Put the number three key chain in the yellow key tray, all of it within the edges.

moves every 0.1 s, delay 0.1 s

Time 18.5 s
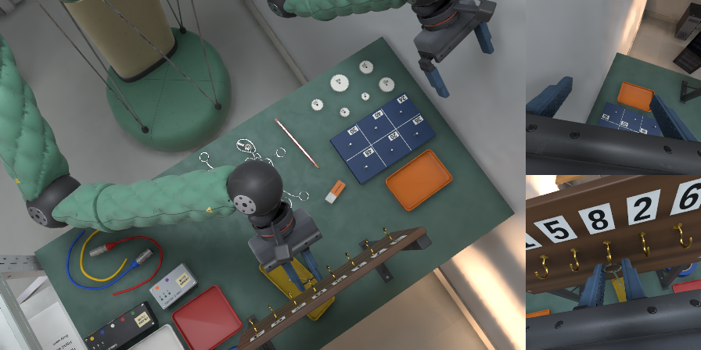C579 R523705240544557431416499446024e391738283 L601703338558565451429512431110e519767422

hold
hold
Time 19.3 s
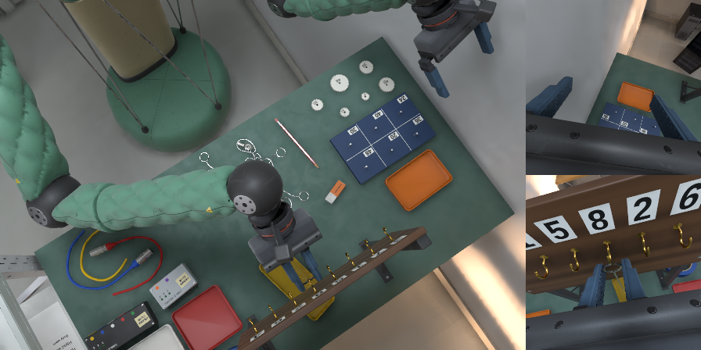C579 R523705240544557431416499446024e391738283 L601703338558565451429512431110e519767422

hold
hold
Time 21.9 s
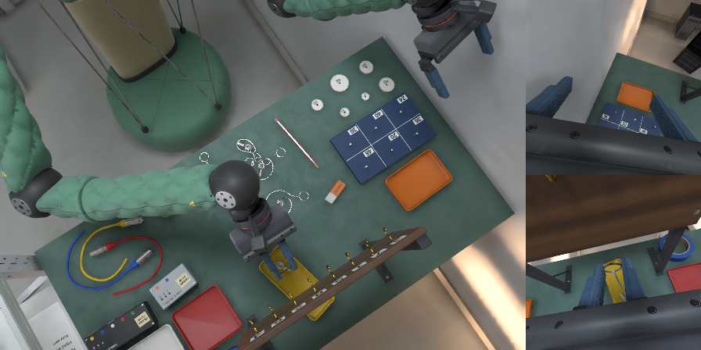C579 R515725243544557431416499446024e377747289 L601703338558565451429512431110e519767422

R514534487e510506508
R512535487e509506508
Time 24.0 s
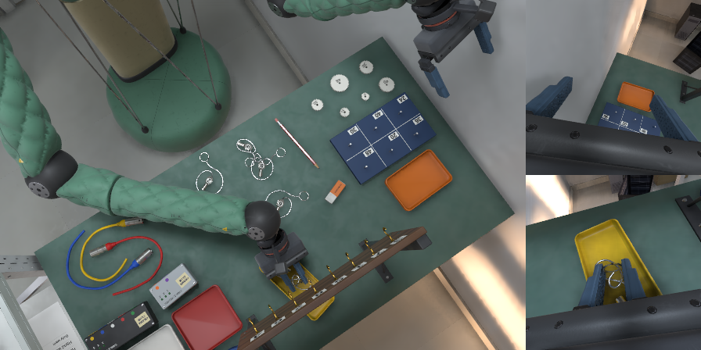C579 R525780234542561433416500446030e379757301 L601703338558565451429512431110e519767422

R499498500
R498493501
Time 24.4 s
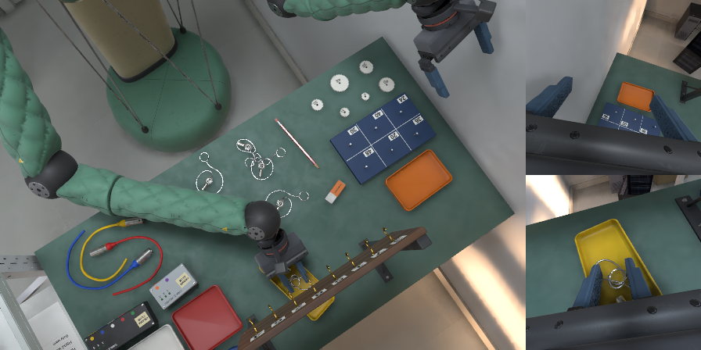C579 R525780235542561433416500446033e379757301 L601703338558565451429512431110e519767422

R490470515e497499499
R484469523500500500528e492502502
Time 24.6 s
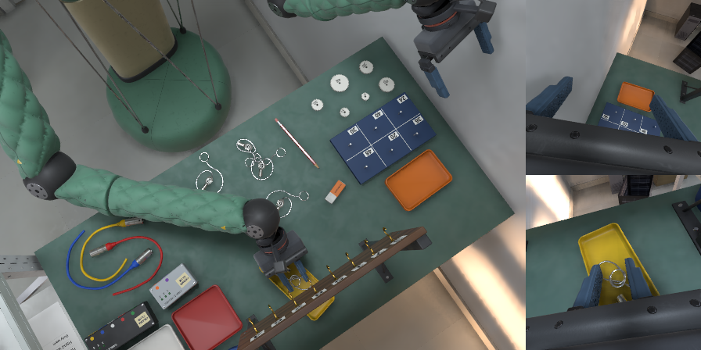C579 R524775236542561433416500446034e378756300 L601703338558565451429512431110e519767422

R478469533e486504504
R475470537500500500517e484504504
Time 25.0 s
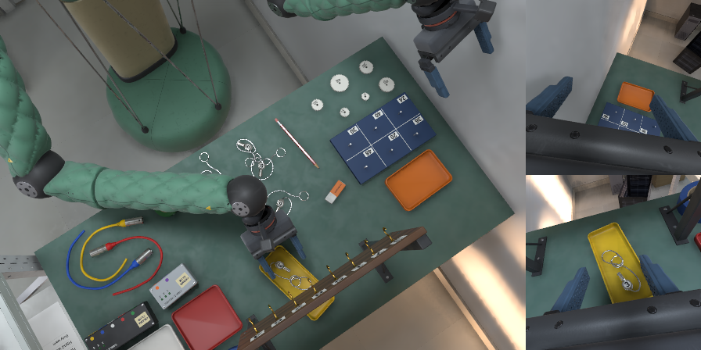C579 R516763248543561433416500446079e371758302 L600703338558565451429512431110e519767422

R486485520
R492491512
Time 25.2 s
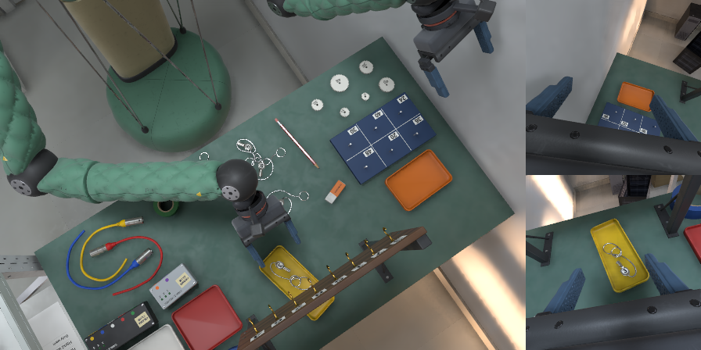C579 R512759255543561434416500446086e367759303 L600703338558565451429512431110e519767422

R497495505
hold
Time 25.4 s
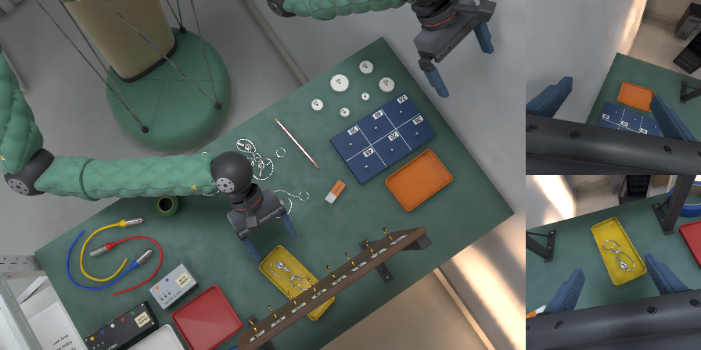C579 R510757257543561434416500446086e366759303 L600703338558565451429512431110e519767422

R499498501
hold
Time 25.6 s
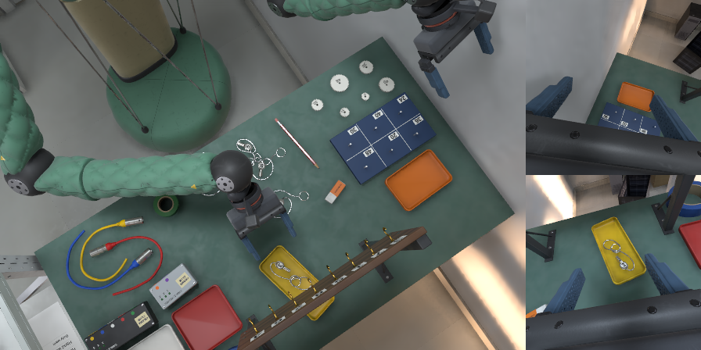C579 R510757257543561434416500446086e366759303 L601703338558565451429512431110e519767422

hold
hold
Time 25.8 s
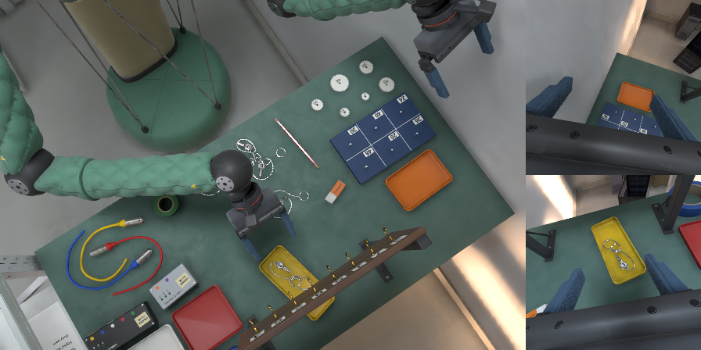C579 R510757258543561434416500446086e366759303 L600703338558565451429512431110e519767422

hold
hold
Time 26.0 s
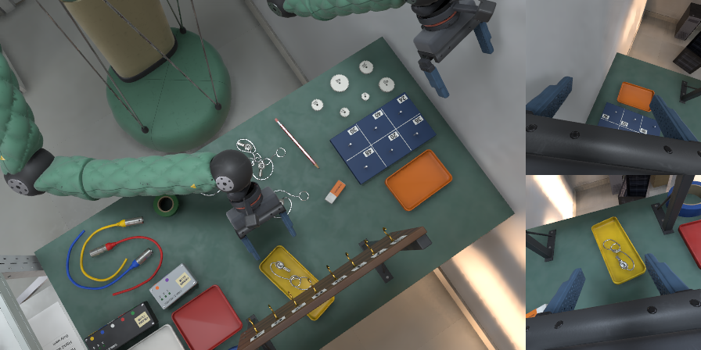C579 R510757258543561434416500446086e366759303 L600703338558565451429512431110e519767422

hold
hold
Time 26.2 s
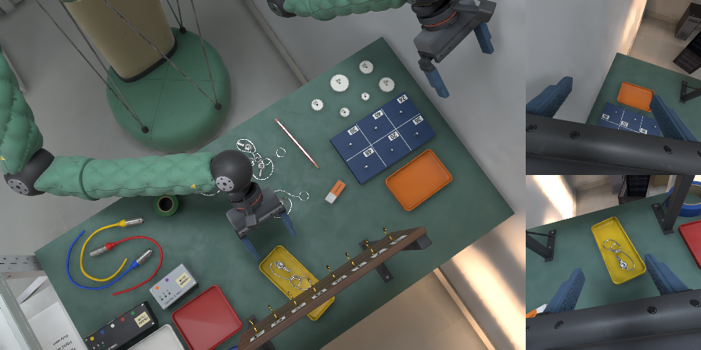C579 R510757258543561434416500446086e366759303 L600703338558565451429512431110e519767422

hold
hold
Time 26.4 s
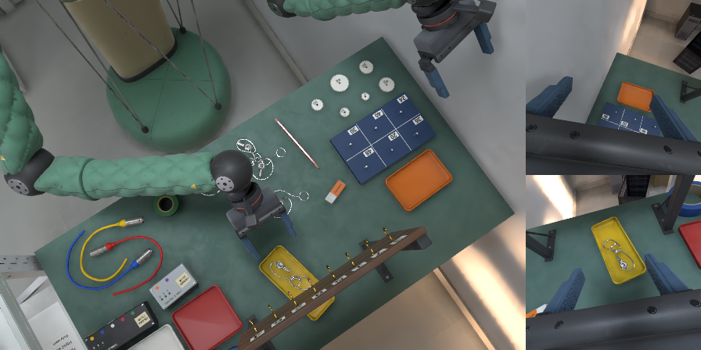C579 R510757258543561434416500446086e366759303 L601703338558565451429512431110e519767422

done
